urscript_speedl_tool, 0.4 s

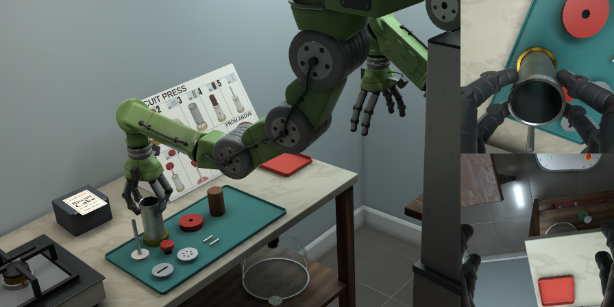R 315 727 1559, 0 100 0, -79 0 -62, 126, tips 18 -74 147, 18 74 147, -18 74 147, -18 -74 147. L -291 842 1410, 0 100 0, 94 0 -35, 38, tips 18 26 147, 18 -27 147, -18 -28 147, -18 27 147. Base. Camera 947, -5 45 89, 99 10 0

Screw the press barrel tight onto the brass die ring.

speedl(in_tool([0.000, 0.000, 0.000, 0.00, 0.00, 0.00]), a=5) # right
rq_move(0) # right
set_thumb([0.000, 0.000, 0.000]) # right
set_index([0.000, 0.000, 0.000]) # right
set_middle([0.000, 0.000, 0.000]) # right
set_ring([0.000, 0.000, 0.000]) # right
speedl(in_tool([0.000, 0.000, 0.007, -0.01, 0.00, -0.01]), a=5) # left
rq_move(218) # left
set_thumb([0.000, -0.059, -0.031]) # left
set_index([0.000, 0.087, -0.048]) # left
set_middle([0.000, 0.086, -0.048]) # left
set_ring([0.000, -0.089, -0.051]) # left
set_base([0.000, 0.000, 0.000])
